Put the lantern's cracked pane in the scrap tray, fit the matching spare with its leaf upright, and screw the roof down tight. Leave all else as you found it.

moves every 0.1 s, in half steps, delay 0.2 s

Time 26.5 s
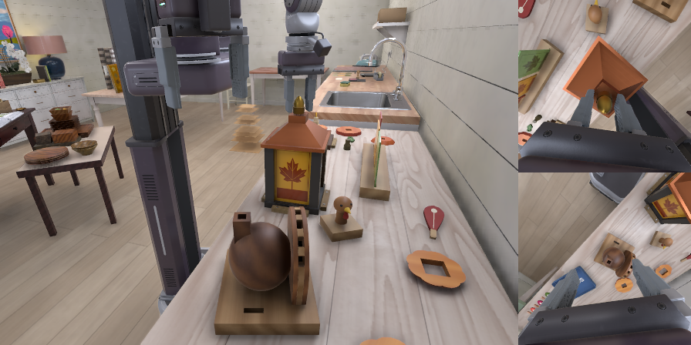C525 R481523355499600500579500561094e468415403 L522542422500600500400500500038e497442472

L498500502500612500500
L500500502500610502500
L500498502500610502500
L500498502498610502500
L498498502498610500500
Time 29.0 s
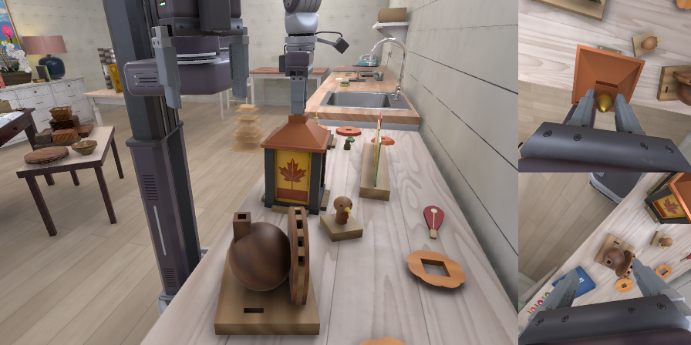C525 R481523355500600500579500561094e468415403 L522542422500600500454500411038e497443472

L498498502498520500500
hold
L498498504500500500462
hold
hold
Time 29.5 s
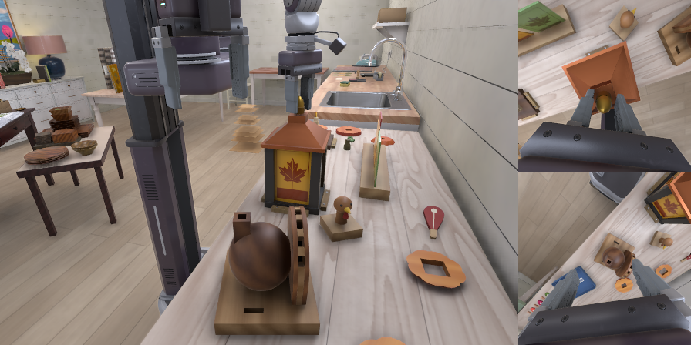C525 R481523355500600500579500561094e468415403 L522542422500600500424500435038e497442472

hold
L500500500500488500500
L500500500500448500500
L500500500500410498500
L500498500500392498500
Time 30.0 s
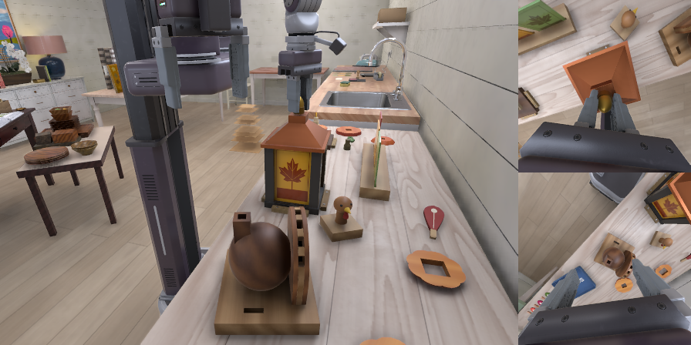C525 R481522355500600500579500561094e468415403 L522542422500600500430500429026e497443472

L500498500500388498500
L500498500500390498500
L500498500500388500500
L498498500500388500500
L498498500500388500500
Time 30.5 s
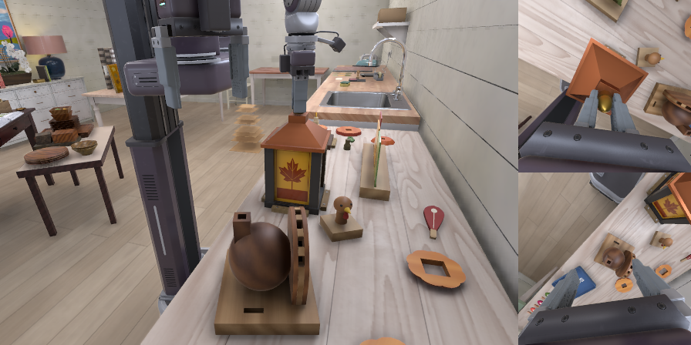C525 R481523355500600500579500561094e468415403 L522542422500600500522500402026e497442472

L498498500500388500500
L498498500500388500500
L498498502500388500500
L498498502500390498500
L498498502502390498500
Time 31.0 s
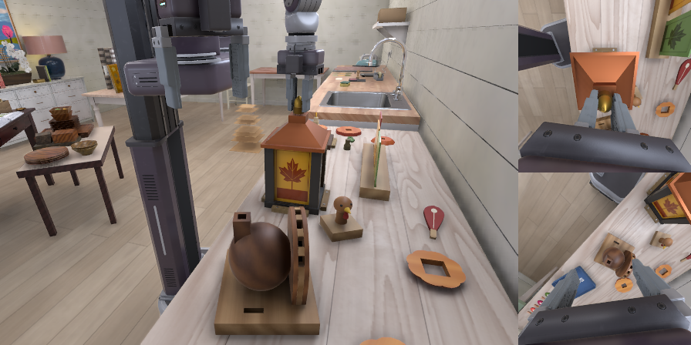C525 R481523355499600500579500561094e468415403 L522542422500600500595500470026e497442472

L498498500500390500500
L498498500500390500500
L498498500500388498500
L498498500500390498500
L498498500500390498500
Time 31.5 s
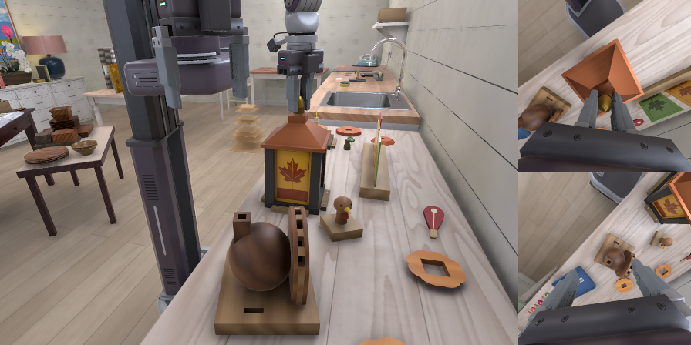C525 R481522355499600500579500561094e468415403 L522542422500600500574500567026e497443472

L498498500500390498500
L498498500500390500500
L498498500500390500500
L498498500500390500500
L498498500500388500500
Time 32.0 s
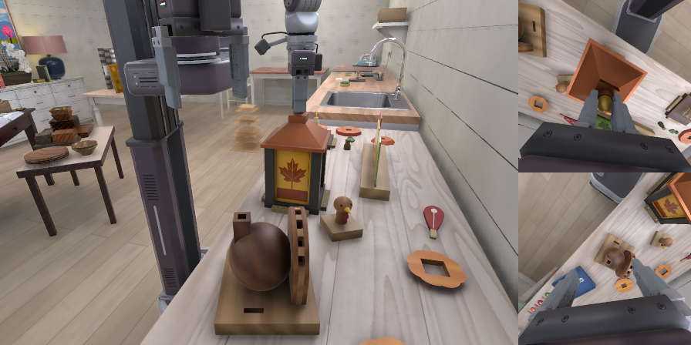C525 R481523355499600500579500561094e468415403 L522541422500600500480500598026e497442472

L498498500500390498500
L498498500502390498500
L498498500500390500500
L498498500500390500500
L498498500500400498500
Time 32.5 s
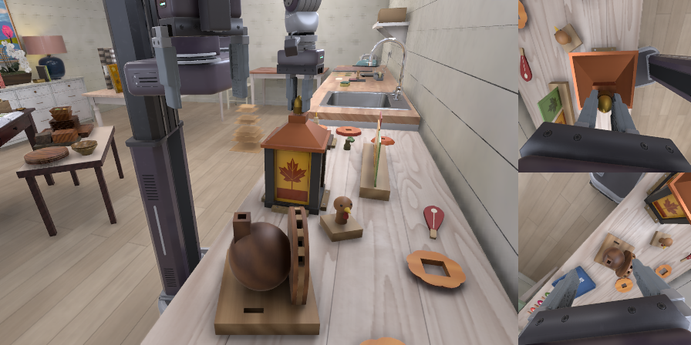C525 R481523355499600500579500561094e468415403 L522541422500600501405500532026e497443472

L498492500500440498500
L498488500498480498500
hold
hold
L498488500500500500512
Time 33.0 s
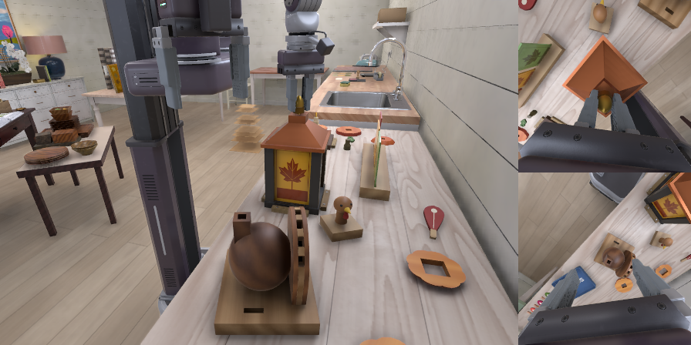C525 R481523355499600500579500561094e468416403 L522541422500600500403500475026e497442472

L498494500
L498504504500508500500
L500508504500546500500
L500504502500588500500
L498500502498608500500
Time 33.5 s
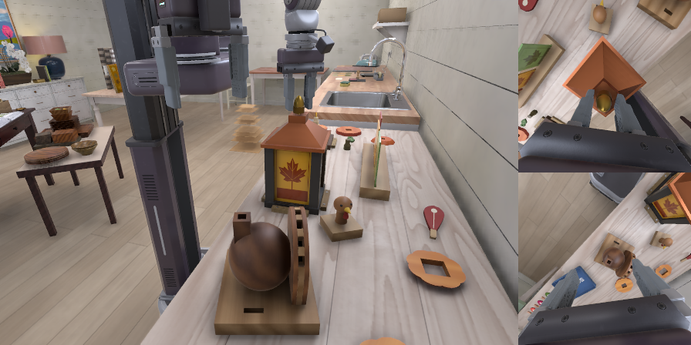C525 R481523355500600500579500561094e468415403 L522541422500600500402500481038e497443472

L498498504498610502500
L498498504500610502500
L498498502500610500500
L498498502500610500500
L500498502500610500500
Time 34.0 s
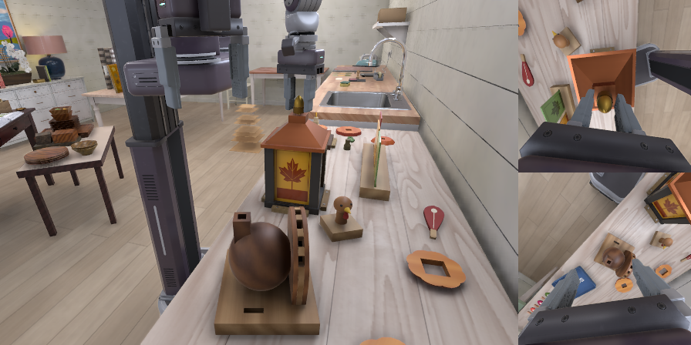C525 R481523355500600500579500561094e468415403 L522541422500600500431500572038e497442472

L500500502500610502500
L498500502500610502500
L498498502500610500500
L498498502498612500500
L500498502500610502500
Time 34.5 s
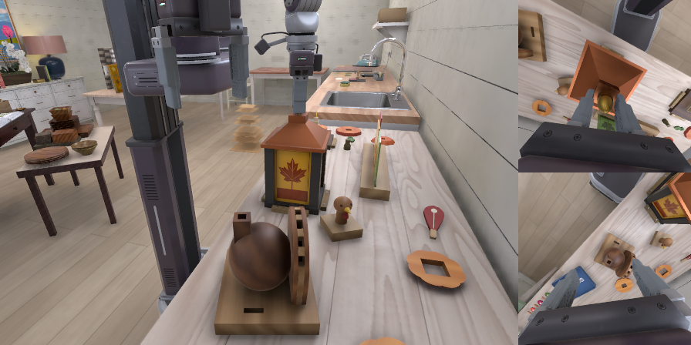C525 R481523355499600500579500561094e468415403 L522542422500600500527500596038e497443472

L500498504500610500500
L498498502500610500500
L498498502500610500500
L498500502500610502500
L500500502500610502500
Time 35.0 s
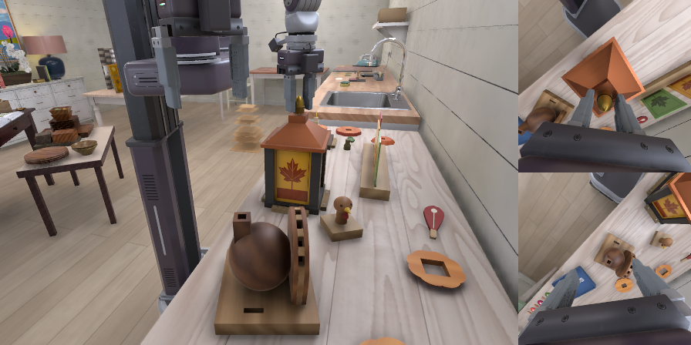C525 R481523355499600500579500561094e468415403 L522541422500600500597500525038e496443472

L500498502500610500500
L500498502498610500500
L498498502498610500500
L498498504500610500500
L498498504500610500500
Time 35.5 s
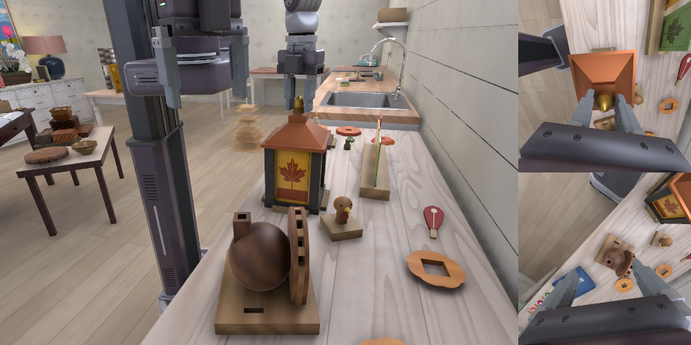C525 R481523355500600500579500561094e468415403 L522542422500600500570500429038e497443472

L498498502500610500500
L500498502500610500500
L500498502500610502500
L498500502500610502500
L498500502498602500500
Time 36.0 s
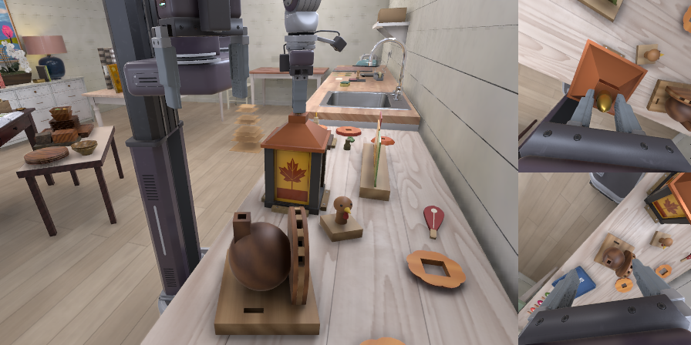C525 R481523355500600500579500561094e468415403 L522541422500600500474500403038e497443472

L498498502498564500500
L500498502500524500500
L500498502500504500500
L498498502500498500462
hold
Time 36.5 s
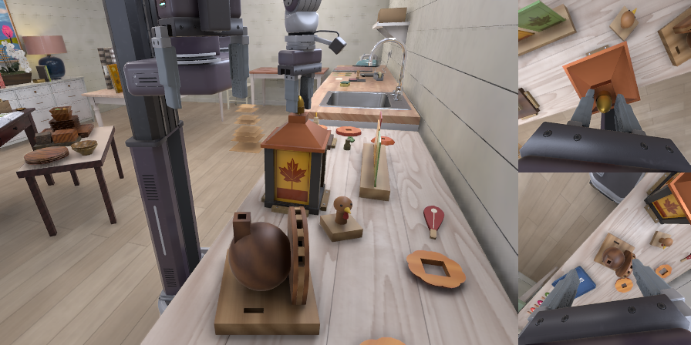C525 R481523355500600500579500561094e468415403 L522542422500600500424500435038e497443472

hold
hold
L498498502500492500500
L498498502500454500500
L498498502500414500500
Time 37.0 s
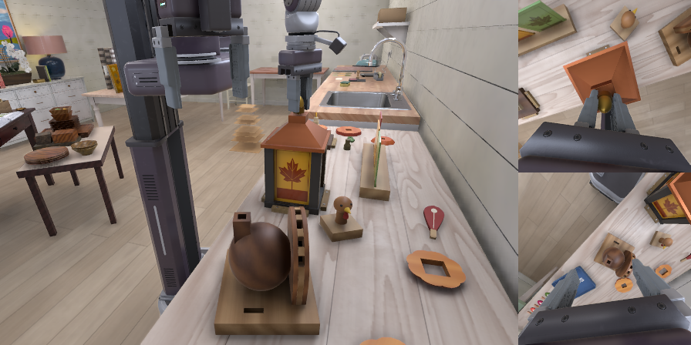C525 R481523355499600500579500561094e468415403 L522541422500600500425500434026e497443472

L498498502500394498500
L498498502500390498500
L498498502500390498500
L498498500500390500500
L498498500500390500500
